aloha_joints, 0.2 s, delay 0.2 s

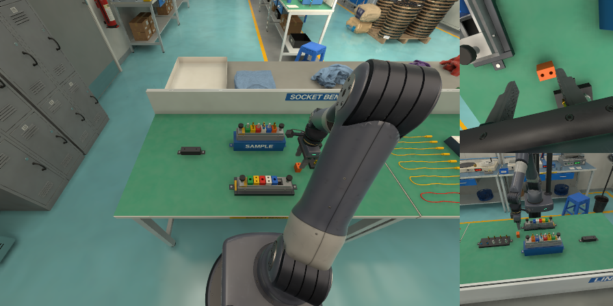R joints 21 36 93 0 51 -112, 464 -154 101, -1 1 -100, 100 1 -1, 56. Torso joints 494. Base. Head 0 52. Camera 17 153 713, 62 0 -78, 0 -100 0
[0.367, 0.635, 1.618, 0.008, 0.897, -1.955, 0.51, 0.494, 0.000, 0.000, 0.000, 0.001, 0.900]

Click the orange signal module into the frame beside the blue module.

[0.395, 0.714, 1.568, 0.006, 0.863, -1.988, 0.51, 0.494, 0.000, 0.000, 0.000, 0.001, 0.900]
